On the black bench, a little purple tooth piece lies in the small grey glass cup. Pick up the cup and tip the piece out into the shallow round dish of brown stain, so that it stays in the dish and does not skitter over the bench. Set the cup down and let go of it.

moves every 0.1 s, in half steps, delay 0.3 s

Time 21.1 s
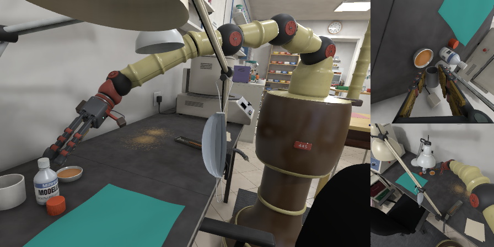C516 R423562368464566433535443425036e538474444

R508504498514480529500
R509504501509482528500
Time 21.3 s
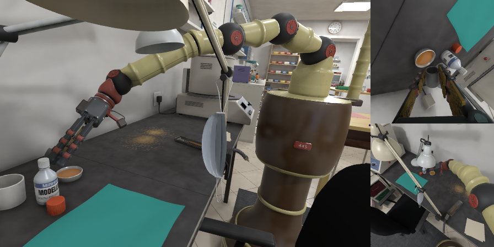C516 R423563367464567435546452425036e539474443

R511506502505484528500
R509506501499488530500
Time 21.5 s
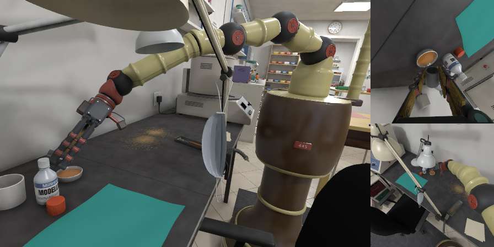C516 R424563367462567436556462426036e540474442

R509506501496490530500e526530511
R511504502493492528500e524530511
